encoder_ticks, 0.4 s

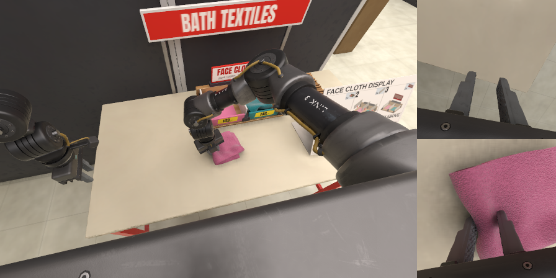R joints 78 0 -123 81 -69 -11 -18, 480 -115 20, 5 -24 -97, 21 -95 24, 29. L joints 97 50 -117 126 -70 -9 80, 400 328 172, 0 0 -100, -99 -11 0, 30. Torso joints 858. Base. Head -12 58. Camera 117 -14 720, 52 -11 -85, -21 -98 0
2940,2052,646,2968,1265,1921,1838,29,3148,2621,721,3485,1248,1947,2954,30,858,0,0,2048,1912,2709

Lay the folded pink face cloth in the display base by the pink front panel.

2932,1991,612,2913,1195,1926,1866,12,3149,2619,721,3485,1248,1948,2956,30,858,0,0,2048,1912,2709
